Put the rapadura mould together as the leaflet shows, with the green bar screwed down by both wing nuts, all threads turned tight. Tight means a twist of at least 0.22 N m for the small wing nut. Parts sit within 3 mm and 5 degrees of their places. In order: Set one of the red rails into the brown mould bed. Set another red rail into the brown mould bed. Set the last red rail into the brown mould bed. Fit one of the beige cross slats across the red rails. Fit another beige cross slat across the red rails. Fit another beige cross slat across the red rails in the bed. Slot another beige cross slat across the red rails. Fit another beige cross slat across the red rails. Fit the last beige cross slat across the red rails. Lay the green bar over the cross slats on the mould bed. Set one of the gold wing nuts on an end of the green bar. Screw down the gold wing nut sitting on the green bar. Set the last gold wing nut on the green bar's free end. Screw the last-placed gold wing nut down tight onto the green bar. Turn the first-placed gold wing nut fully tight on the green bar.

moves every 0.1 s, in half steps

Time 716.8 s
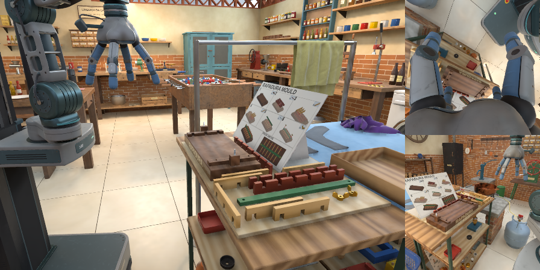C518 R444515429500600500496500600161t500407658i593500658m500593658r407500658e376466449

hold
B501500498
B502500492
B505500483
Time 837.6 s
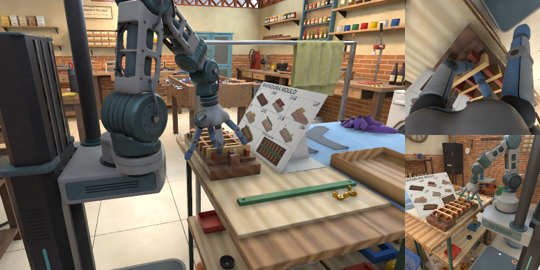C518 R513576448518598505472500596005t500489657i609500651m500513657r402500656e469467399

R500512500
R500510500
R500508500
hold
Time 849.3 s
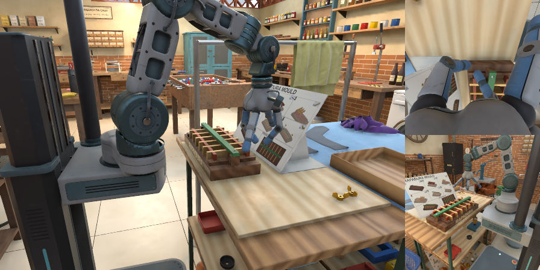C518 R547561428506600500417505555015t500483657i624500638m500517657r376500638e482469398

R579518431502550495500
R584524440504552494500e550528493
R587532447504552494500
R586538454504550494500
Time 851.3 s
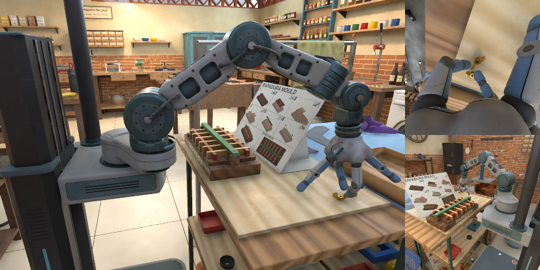C518 R600588401515599499508500600016t500482657i624500638m500517657r376500638e524495398

R503520501t500505500m500496500
R501512502
Rt500505500m500495500
R500500500t500505500m500495500
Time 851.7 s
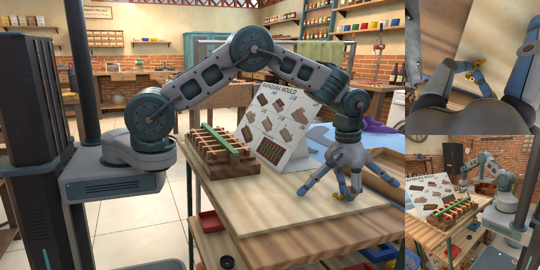C518 R601591402515599499507500600007t500487657i624500638m500514657r376500638e526496398

Rt500505500m500495500
Rt500505500m500495500
Rt500501499m500498499
Rt500504497i498500502m500493496r501500501
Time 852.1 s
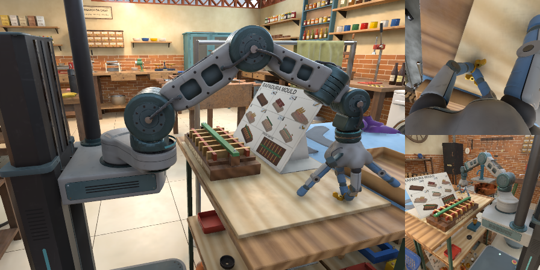C518 R601591402516599499507500600001t500491658i624500638m500511658r376500638e525496398

R500500500t500507496i493500506m500489493r505500504
Rt500508496m500488493r507500506
R500496500t500508496i493500505r507500506
R495482503i493500505r507500505
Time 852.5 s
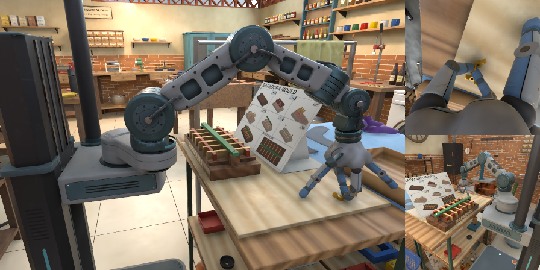C518 R601591401515599499507500600000t500491657i617500644m500509657r382500643e525496398

R484464508i493500505r507500505
R458454523500494500500i493500505r507500505
R433450536501490502500i493500505r507500505e440454501
R419450543499486503500i493500504r507500505e429454502
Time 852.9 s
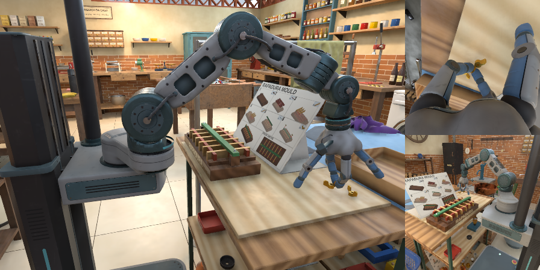C518 R593582406516599499504500600000t500491657i609500650m500510657r390500649e517488399

R414452546499484503500i493500504r507500504e428450505
R411456550499480503500i492500504r504500502e429448507
R408460549500476504500i493500504e429456502
R408464549500472504500r503500501e430462500
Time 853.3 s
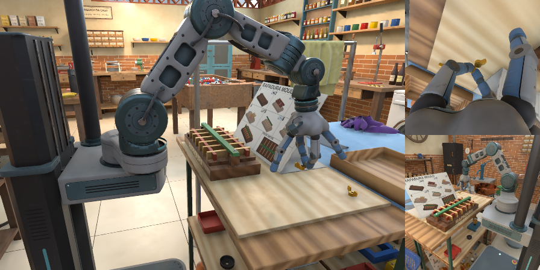C518 R574573417515599501490501599000t500491657i600500654m500509657r397500653e501478400

R406470550500468504500r504500502e431468497
R405476552500466504500
R405480551500462504500i499500500r504500502
R405484551500458504500
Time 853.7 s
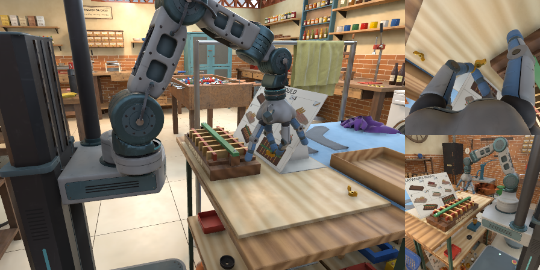C518 R554567428513599504465501594000t500491657i598500656m500509657r401500655e487471399

R404490553499454503500
R407496552499454503500
R414498548500456504500
R433500536502464504500
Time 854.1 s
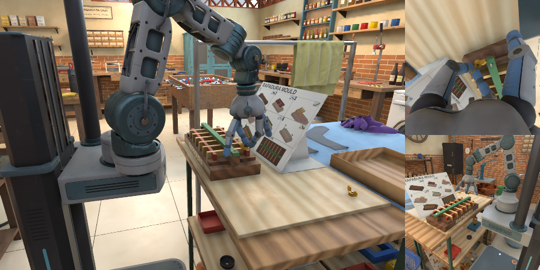C518 R535566439510599507437501578000t500491657i597500656m500509657r402500656e476468398

R456502524501474502500
R477502512501486502500
hold
hold
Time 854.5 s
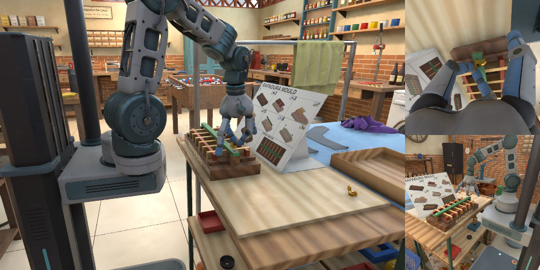C518 R529566442508599509428500569000t500491657i597500656m500509657r402500656e473467397

hold
R502500499501500497500
R502502499
R500504500501500497500
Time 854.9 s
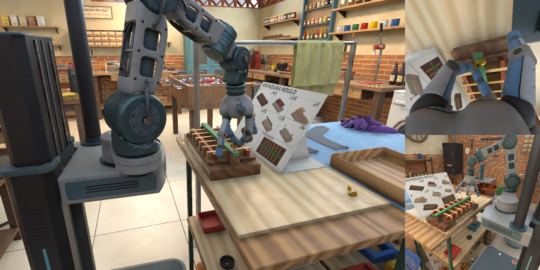C518 R529566442509599509428501569000t500491657i597500656m500509657r402500656e473467397

R500506500
R500506500
R500506500
R500506500
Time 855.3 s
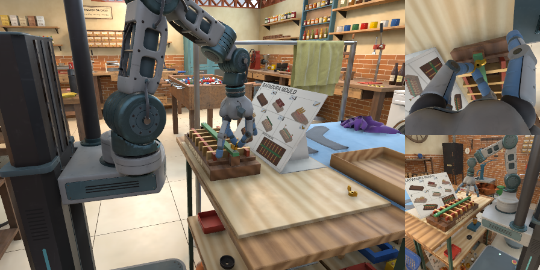C518 R529568442510599509428501569000t500491657i597500656m500509657r402500656e473467397

R498506501
hold
R500502500
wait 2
Rt500505497m500491495
Rt500502499m500497498
Rt500499500m500501500
Rt500497500m500503500
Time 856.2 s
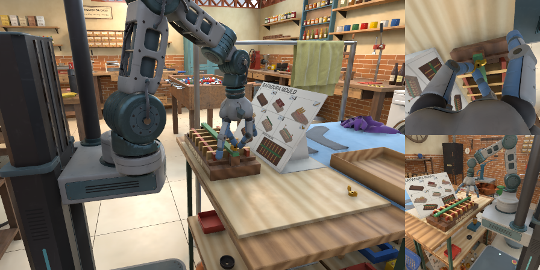C518 R529568442510599509428501569001t500491657i597500656m500511657r402500656e474467398

Rt500495500m500505500
Rt500484500i512500493m500517500r487500493
R500500500t500477500i515500492m500522500r483500490
Rt500482500i519500488r484500490
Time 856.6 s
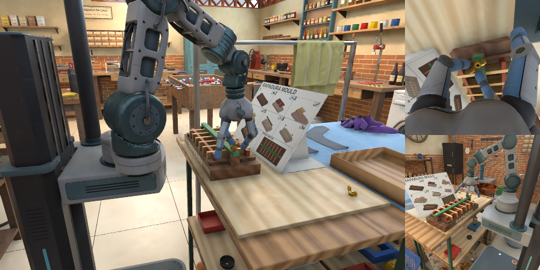C518 R529569442510599509428501569031t500475657i606500651m500525657r393500651e474467398

Ri515500490r487500490
Ri511500492r489500491
R502500499498500501500i507500494
R507498501489500510500r495500496
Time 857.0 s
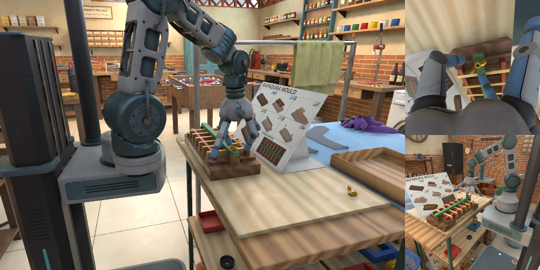C518 R529569442510599509428501569050t500466657i622500640m500534657r378500640e474467398

R513498500483500520500i502500498
R516500496486500516500
R513500491i501500499
R506498486
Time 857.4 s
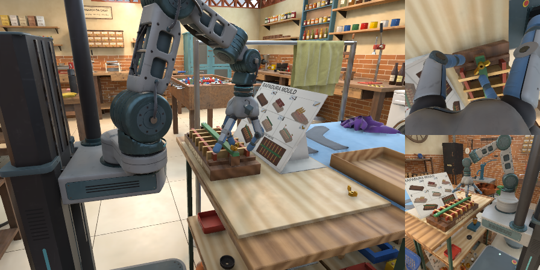C518 R531568441500600500428500569050t500466657i624500639m500535657r376500638e481469402

R508500485
R520500486
R529500486
R527500477
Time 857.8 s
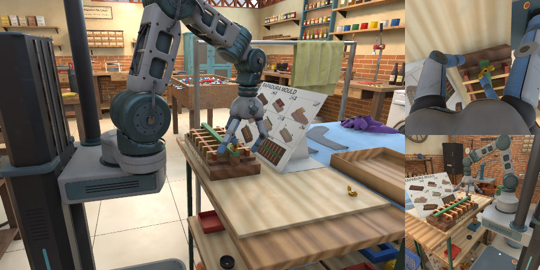C518 R535568438500600500428500569052t500466657i624500638m500537658r376500638e482469402

R519500468
R505500462m500496499
R492502462m500494499
R475502468m500493499
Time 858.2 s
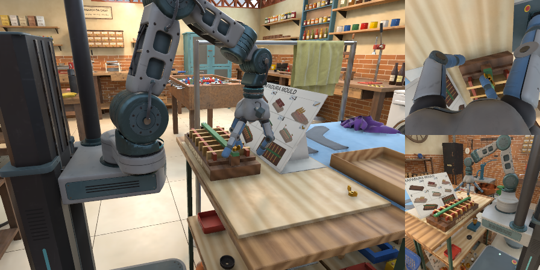C518 R537568431500600501428500569053t500466657i624500638m500537658r376500638e481469399

R462500479m500494499
R458500497
R460502514m500501500
R472502528m500504501
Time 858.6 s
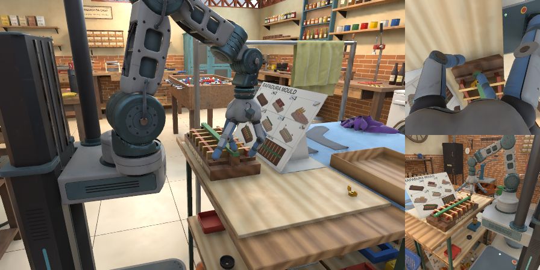C518 R529568429500600500428500570043t500466657i624500638m500528656r376500638e476467397

R485502537m500506502
R502500539m500508502
R516500537m500508502
R529500526m500507502
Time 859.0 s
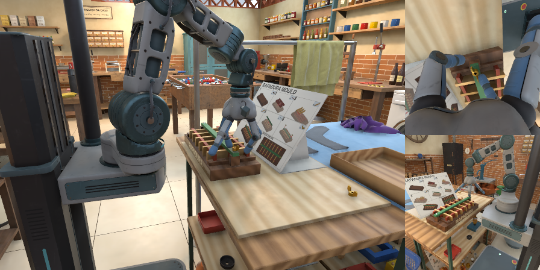C518 R529568437500600500428500569049t500466657i624500638m500534657r376500638e478468400

R538502512e526514516
R538500494m500502501
R533500481m500499500
R523500470m500497499
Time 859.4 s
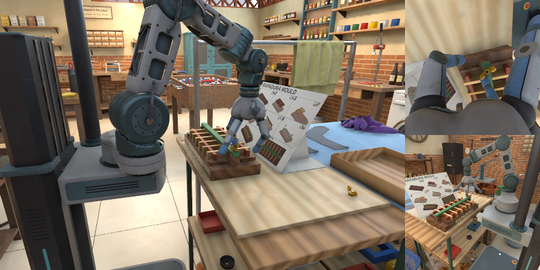C518 R536568437500600500428500569057t500466657i624500638m500541659r376500638e483470402

R510500461m500494498
R494500461m500492498
R477502464m500491498
R462502474m500493498
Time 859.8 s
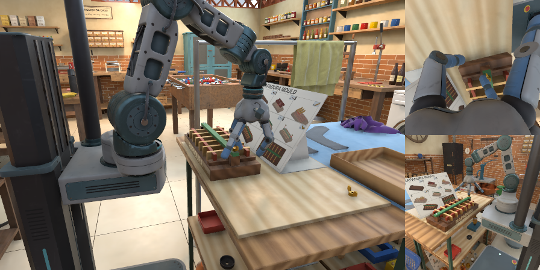C518 R536568430500600501428500570051t500466657i624500638m500535658r376500638e480469398

R457502490m500496499
R460502509
R467502523m500503501
R481500534m500505502
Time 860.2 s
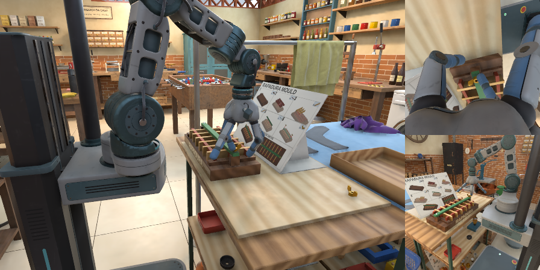C518 R528569431500600500428500570043t500466657i624500638m500528655r376500638e475468397

R496500540m500507502
R515500537m500508502
R528502528m500507502
R537500515m500505501
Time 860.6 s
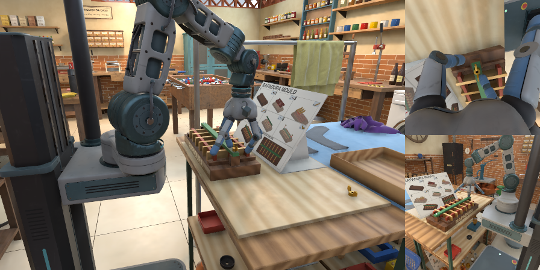C518 R530569438500600500428500569051t500466657i624500638m500536658r376500638e479468401

R538500501m500502501
R535500485
R526500471m500497499
R512500462m500495499
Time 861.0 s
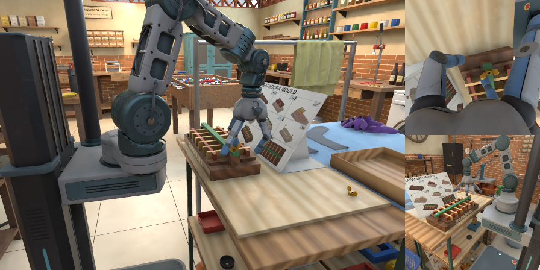C518 R537569436500600500428500569057t500466657i624500638m500541659r376500638e483469401

R498500461m500493498
R480502465m500492498
R465502471m500492498
R458502488m500494499
